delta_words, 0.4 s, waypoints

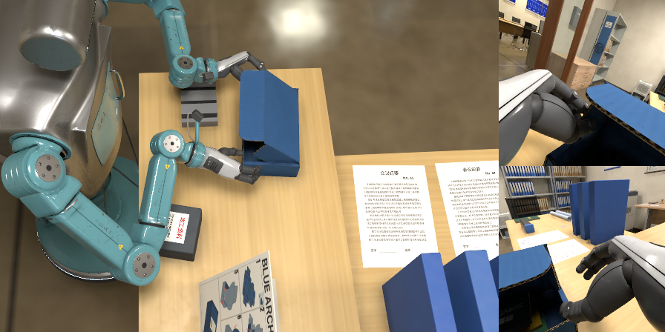R 81 1334 614, 61 68 42, 66 -14 -74, 50, tips 15 14 124, 21 79 125, 4 79 125. L 124 1339 857, 83 42 -38, -48 16 -86, 0, tips 17 -39 123, 22 -55 126, 5 -53 122. Base. Camera 1453, 6 91 41, 100 -6 0

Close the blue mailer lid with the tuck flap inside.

R right 5 up 23 near 25 tipnear 14 ccw 20 tipleft 20 close 1t500500500m500499500 L down 5 near 2 cw 1 tipleft 1t496480491i497523489m500501500 B500500500
